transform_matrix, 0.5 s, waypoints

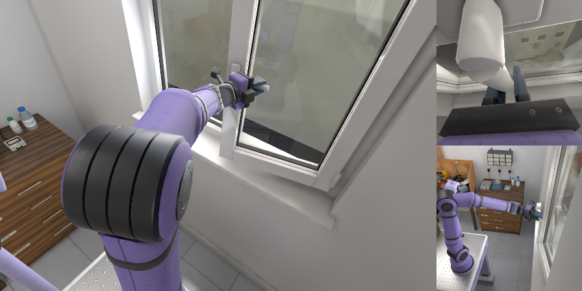R 798 52 1468, 95 -32 -2, 3 1 100, 17. Camera 186 -204 1816, 62 38 -69, 58 -82 6
matrix: 0.324 0.026 0.946 0.798 0.946 0.009 -0.325 0.052 -0.017 1.000 -0.021 1.468; gripper: 0.017

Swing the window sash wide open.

matrix: -0.200 0.011 0.980 0.644 0.980 0.014 0.200 -0.056 -0.012 1.000 -0.013 1.471; gripper: 0.000
